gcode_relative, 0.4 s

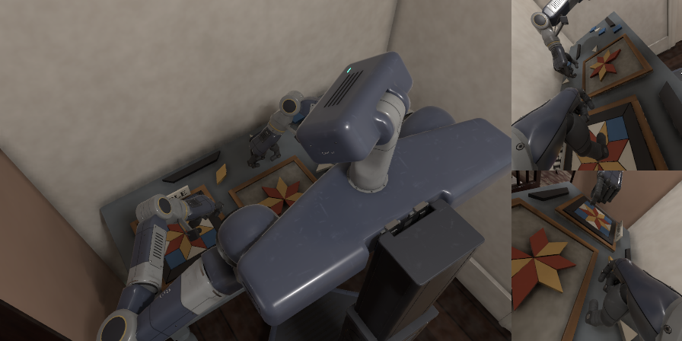R 492 -45 46, -2 0 -100, 10 100 0, 23, tips 16 20 107, 16 73 108, 6 44 74, -10 40 66, -21 39 60. L 372 224 86, 0 -1 -100, -26 97 0, 33, tips 16 -14 108, 16 -80 110, 6 -43 74, -10 -40 66, -22 -39 59. Base. Camera -238 335 1133, 54 -25 -81, -52 -85 -8

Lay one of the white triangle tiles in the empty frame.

T1 G91 G1 X91.9 Y-31.3 Z-2.2 A-0.1 B-0.6 C-5.4 S23.3
T2 G91 G1 X0.0 Y0.0 Z0.0 A0.0 B0.0 C0.0 S33.1
